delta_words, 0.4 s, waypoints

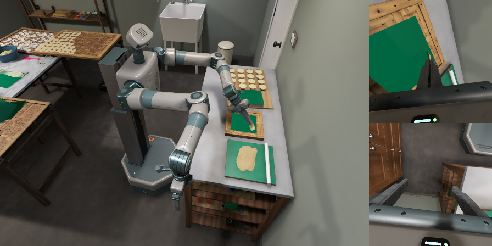R -27 921 439, 0 100 0, 26 0 96, 128. L 421 1045 993, 58 74 -34, 64 -67 -38, 2. Base. Camera 1971, -1 72 69, 100 1 0

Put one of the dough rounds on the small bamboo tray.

R down 1 near 1 tipaway 0 L left 16 down 21 away 9 tipaway 0 open 12 B500500501
